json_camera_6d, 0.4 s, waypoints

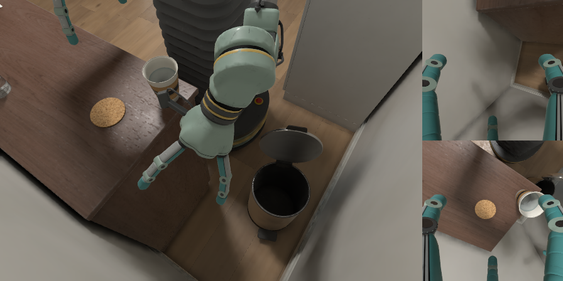R -267 -275 568, 6 46 89, 82 48 -31, 142, tips 0 -82 147, 71 41 147, -71 41 147. L -48 60 503, -39 69 61, -6 -68 73, 142, tips 0 82 147, 71 -41 147, -71 -41 147. Camera 1480, -6 -46 -88
{"right": {"position": [-0.267, -0.275, 0.568], "rotation": [0.564, -0.748, 0.349, 0.823, 0.477, -0.308], "gripper": 0.142, "thumb": [0.000, -0.082, 0.147], "index": [0.071, 0.041, 0.147], "middle": [-0.071, 0.041, 0.147]}, "left": {"position": [-0.048, 0.060, 0.503], "rotation": [-0.919, -0.249, -0.307, -0.057, -0.684, 0.727], "gripper": 0.142, "thumb": [0.000, 0.082, 0.147], "index": [0.071, -0.041, 0.147], "middle": [-0.071, -0.041, 0.147]}}

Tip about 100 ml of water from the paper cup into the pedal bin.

{"right": {"position": [-0.267, -0.275, 0.568], "rotation": [0.564, -0.748, 0.349, 0.823, 0.477, -0.308], "gripper": 0.142, "thumb": [0.000, -0.082, 0.147], "index": [0.071, 0.041, 0.147], "middle": [-0.071, 0.041, 0.147]}, "left": {"position": [-0.055, 0.050, 0.522], "rotation": [-0.884, -0.293, -0.365, -0.032, -0.740, 0.672], "gripper": 0.142, "thumb": [0.000, 0.082, 0.147], "index": [0.071, -0.041, 0.147], "middle": [-0.071, -0.041, 0.147]}}
